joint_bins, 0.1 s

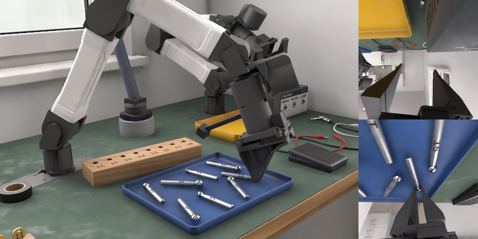R joints 28 30 91 39 95 13, 448 -98 17, 35 9 -93, -25 97 0, 12. L joints -8 -61 152 30 76 -23, 284 305 126, 85 -13 -50, 27 94 21, 75. Camera 831 -766 357, -63 72 -28, 76 65 -3

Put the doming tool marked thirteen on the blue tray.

128 128 128 127 128 128 93 128 128 128 128 128 128 255
